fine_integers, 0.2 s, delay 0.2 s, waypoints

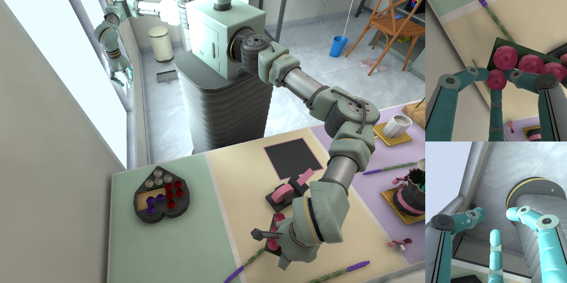R 406 -299 150, 0 0 -100, -90 43 0, 34, tips 0 -25 147, 22 13 146, -22 12 146. L 328 692 171, 0 0 -100, -16 -99 0, 24, tips 0 21 146, 17 -10 146, -17 -10 146. Base. Camera 530 705 791, -31 -54 -78, -82 57 -6
40565,-29900,14957,-16783,26515,-33,3435,0,-2517,14662,2205,1289,14643,-2168,1206,14641,32822,69224,17102,-31294,2556,47,2402,0,2057,14585,1713,-993,14613,-1718,-956,14582,0,0,0

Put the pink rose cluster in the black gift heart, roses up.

40544,-29894,14975,-16779,26505,-16,3453,0,-2523,14660,2210,1303,14638,-2183,1204,14636,41732,62453,18794,-31107,4332,70,1021,0,1291,14257,734,-365,14088,-705,-436,14075,-3,-20,-13
